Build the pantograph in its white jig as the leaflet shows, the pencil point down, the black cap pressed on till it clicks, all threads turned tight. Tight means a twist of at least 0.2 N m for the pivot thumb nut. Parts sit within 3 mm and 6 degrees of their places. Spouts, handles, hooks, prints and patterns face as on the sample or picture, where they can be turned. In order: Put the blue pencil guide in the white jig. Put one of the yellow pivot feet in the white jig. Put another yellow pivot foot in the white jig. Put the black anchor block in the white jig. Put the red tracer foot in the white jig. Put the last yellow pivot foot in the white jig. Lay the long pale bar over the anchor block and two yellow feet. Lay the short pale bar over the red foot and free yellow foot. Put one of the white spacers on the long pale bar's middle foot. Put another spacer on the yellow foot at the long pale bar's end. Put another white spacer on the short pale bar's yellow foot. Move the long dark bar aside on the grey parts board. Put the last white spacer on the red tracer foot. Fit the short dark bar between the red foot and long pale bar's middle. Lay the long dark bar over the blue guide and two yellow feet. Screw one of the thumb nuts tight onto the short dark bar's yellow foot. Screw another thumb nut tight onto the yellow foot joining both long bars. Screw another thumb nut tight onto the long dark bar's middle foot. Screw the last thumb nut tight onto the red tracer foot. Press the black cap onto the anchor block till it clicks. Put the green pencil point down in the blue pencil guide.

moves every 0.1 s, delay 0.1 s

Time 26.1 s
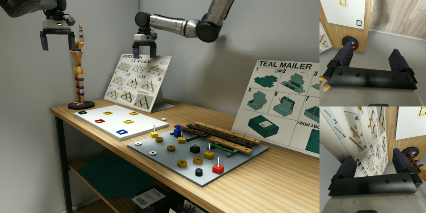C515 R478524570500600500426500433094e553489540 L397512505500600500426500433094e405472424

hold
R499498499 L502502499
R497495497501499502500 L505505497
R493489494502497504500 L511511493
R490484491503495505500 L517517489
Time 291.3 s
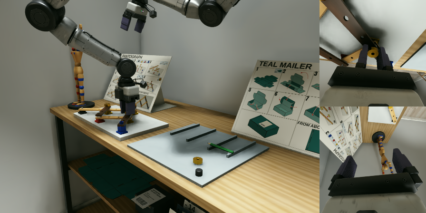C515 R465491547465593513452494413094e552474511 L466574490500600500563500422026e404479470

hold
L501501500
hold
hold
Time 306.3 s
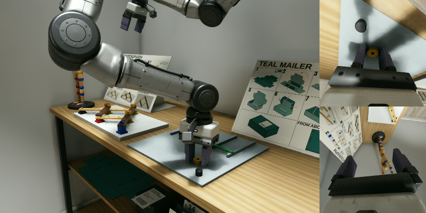C515 R465491547465593513452494413094e552474511 L526584407500600500416500555037e455504386

hold
hold
L500500500500500500464
hold
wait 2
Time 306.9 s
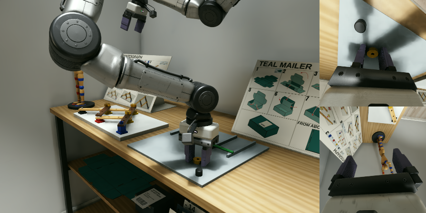C515 R465491547465593513452494413094e552474511 L526585407500600500416500555037e455504386

hold
hold
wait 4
L500496500
L500492500
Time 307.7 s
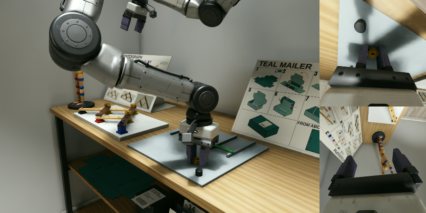C515 R465491547465593513452494413094e552474511 L526585407500600500416500555026e455504386

L500486500
L500481501
L497476503500497500500e491495496
L491473507500494500500
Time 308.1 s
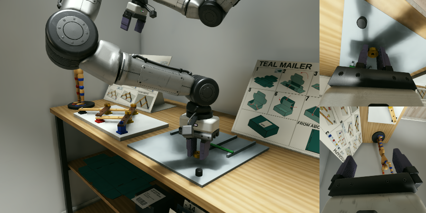C515 R465491547465593513452494413094e552474511 L526579407500600500416500555026e454503384

L483476516500488500500
L476481524500482500500
L468488534500475500500
L460494540500469501500
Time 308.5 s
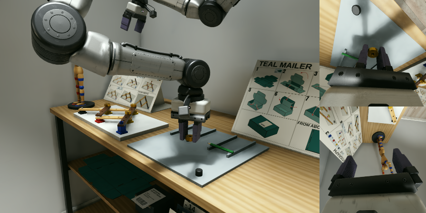C515 R465491547465593513452494413094e552474511 L520569413500600500408501540026e448500382

L456497545500466501500
L455498546500465500500e484495503
L455498547501465500500e486497505
L454498546501465501500
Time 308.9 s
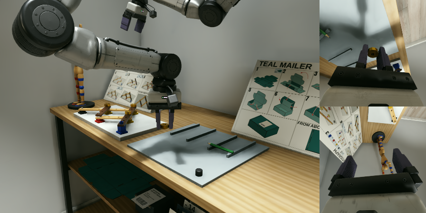C515 R465491547465593513452494413094e552474511 L501567431500600499400500491026e440497382

L454498546500465501500
L455498546500465500500
L455498547500465500500
L455499546500465501500
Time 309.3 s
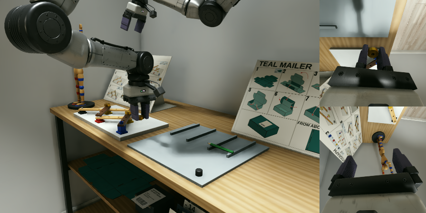C515 R465491547465593513452494413094e552474511 L480566450500600500418500442026e438497384

L454499546500464501500e507514518
L455498546501464500500
L454498546501465501500
L456498545500466501500
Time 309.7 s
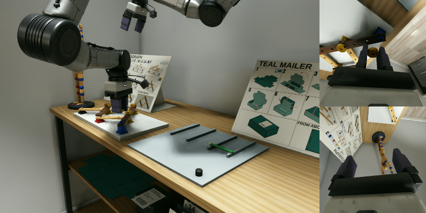C515 R465491547465593513452494413094e552474511 L460565470500600500460500408026e441503392

L460500542500469500500
L465503536500473500500
L473505527500479501500
L481506519500485501500
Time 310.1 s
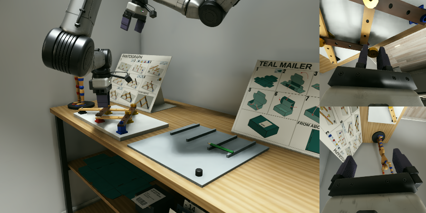C515 R465491547465593513452494413094e552474511 L442565487501600500506500400026e446511406

L490506510500492501500
L496505504500497500500
hold
L499501500
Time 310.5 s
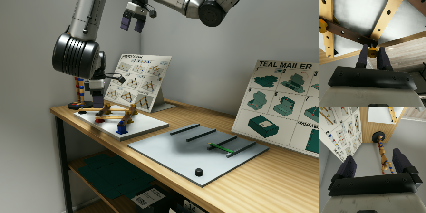C515 R465491547465593513452494413094e552474511 L436568492500600500521500402026e447513412

hold
hold
hold
L500500500500480501500e514504501
L500501500500460501500
